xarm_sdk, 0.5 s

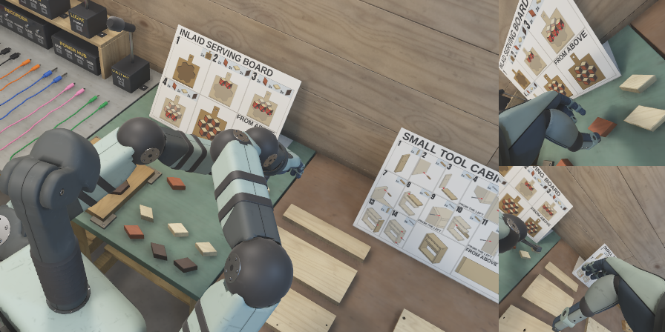R 504 -63 335, 0 0 -100, 100 0 0, 81, tips 13 -10 103, 18 89 104, 3 90 105, -11 90 102. L 624 174 62, 1 0 -100, -74 -67 0, 24, tips 13 -14 105, 13 -64 105, 6 -36 63, -9 -34 55. Base. Camera -114 -440 1145, 55 40 -73, 67 -73 10
right.set_servo_cartesian([503.5, -62.8, 334.9, -179.9, 0.1, 90.0])
right.set_gripper_position(850)
right.move_thumb(12.5, -10.3, 103.3)
right.move_index(17.8, 89.0, 104.3)
right.move_middle(3.3, 89.6, 105.3)
right.move_ring(-10.6, 89.9, 102.2)
left.set_servo_cartesian([623.7, 174.4, 61.8, -179.9, -0.4, -48.0])
left.set_gripper_position(249)
left.move_thumb(12.6, -14.1, 104.6)
left.move_index(13.0, -64.1, 105.3)
left.move_middle(5.6, -36.5, 62.5)
left.move_ring(-8.7, -34.2, 54.9)
base.move(0.0, 0.0, 0.0)

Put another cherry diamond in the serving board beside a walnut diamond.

right.set_servo_cartesian([503.8, -62.9, 334.7, -179.9, 0.1, 90.0])
left.set_servo_cartesian([626.6, 176.0, 33.2, -180.0, -0.3, -46.6])
left.set_gripper_position(248)
left.move_thumb(12.7, -13.7, 104.6)
left.move_index(13.1, -64.4, 105.2)
left.move_middle(5.6, -36.5, 62.6)
left.move_ring(-8.7, -34.0, 54.5)
